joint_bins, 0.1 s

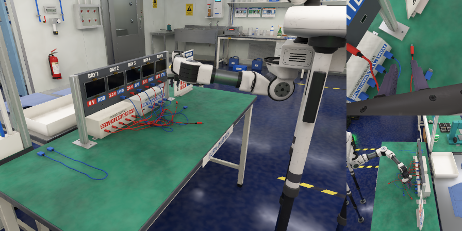R joints -26 98 91 87 -93 -59 -11, 849 -265 149, 31 -40 -86, -79 -62 1, 26. Torso joints 611. Base. Camera 165 1074 587, 42 -82 -39, -89 -46 -1

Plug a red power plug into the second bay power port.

135 121 131 121 130 130 135 61 128 128 128 128
